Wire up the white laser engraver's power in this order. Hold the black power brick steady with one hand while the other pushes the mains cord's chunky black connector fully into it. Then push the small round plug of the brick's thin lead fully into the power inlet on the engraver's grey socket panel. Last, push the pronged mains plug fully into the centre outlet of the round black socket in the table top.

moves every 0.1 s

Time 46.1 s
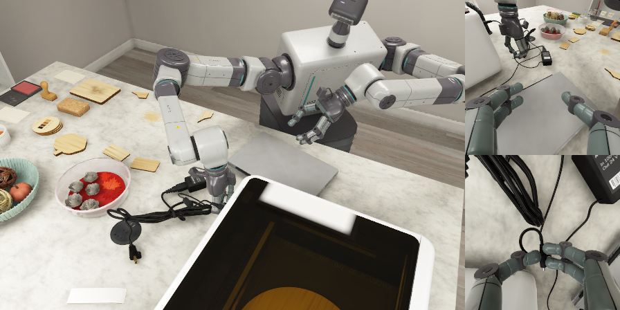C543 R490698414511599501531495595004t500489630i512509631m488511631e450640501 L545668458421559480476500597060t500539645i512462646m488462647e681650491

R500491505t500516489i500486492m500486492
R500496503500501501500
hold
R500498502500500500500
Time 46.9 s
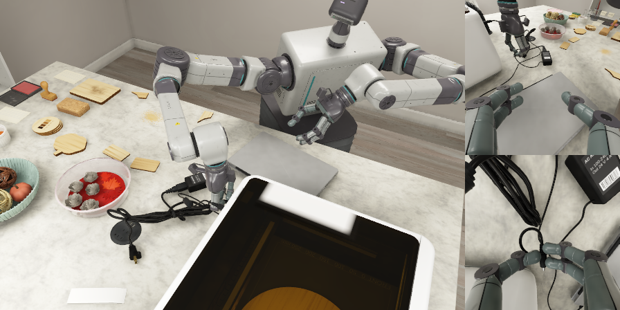C543 R490696414510599502533495594003t500489630i512508631m488511631e450639502 L545668458421559481476500597060t500539645i512462646m488462647e681650491

R496470504499506502500
R494462504499508503500
R490457502499508504500
R488458499499508504500
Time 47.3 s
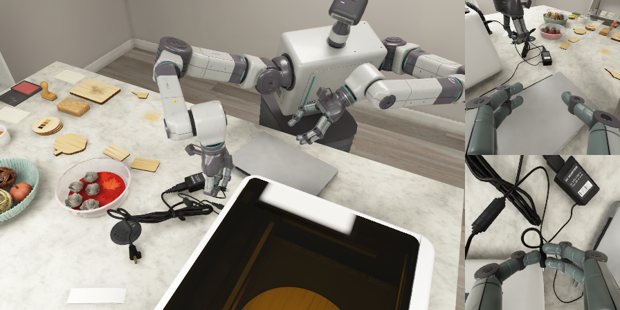C543 R487681414506600499543498590003t500489630i512508631m488511631e452632504 L545668458421559480476500597060t500539645i512462646m488462647e681650491

R484464493499507503500
R480470487500505502500
R478477483500503501500
R478480480500502501500
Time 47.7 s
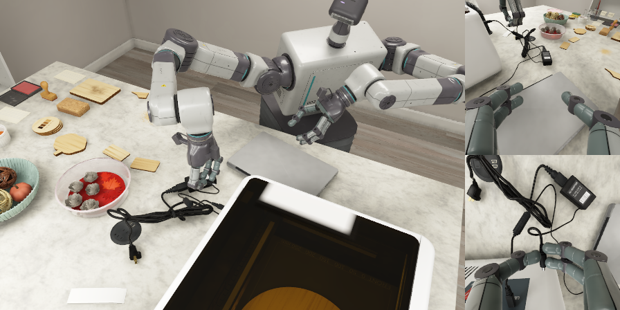C543 R478670408504600499549499587003t500489630i512508631m488511631e457625502 L545668458421559481476500597060t500539645i512462646m488462647e681650491

R481484478
R484487477501501500500
R486490476501501500500
R488492475502501499500
